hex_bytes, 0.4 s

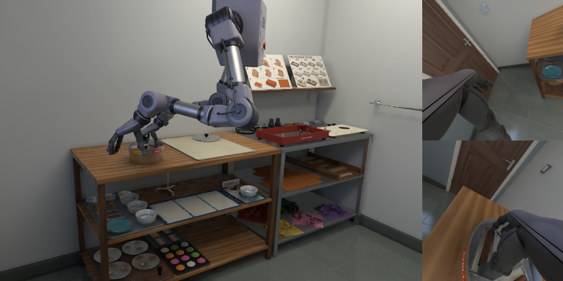R -336 506 1829, -2 100 -1, -97 -2 -22, 49, tips 15 3 125, 24 90 125, 5 44 71, -11 40 63, -27 38 57. L -296 362 1243, 0 100 0, 97 0 -22, 96, tips 15 12 123, 26 -105 124, 5 -106 125, -16 -106 122, -40 -102 103. Base. Camera 593, 1 24 97, 100 -3 0

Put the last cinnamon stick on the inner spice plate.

8008008008008008007A57FC7C57FB8098207F98008008007FF800808800800800800800800800800800000800800800800800800800800800800800800800800800800800800
